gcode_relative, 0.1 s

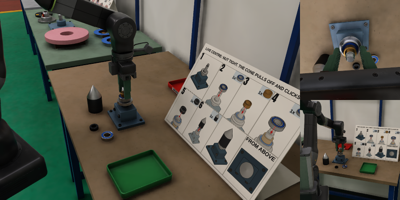R 445 -228 110, 0 0 -100, -39 -92 0, 42. Base. Camera -135 -875 595, 63 58 -51, 68 -74 0

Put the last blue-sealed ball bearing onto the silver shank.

G91 G1 X-0.5 Y-0.5 Z4.0
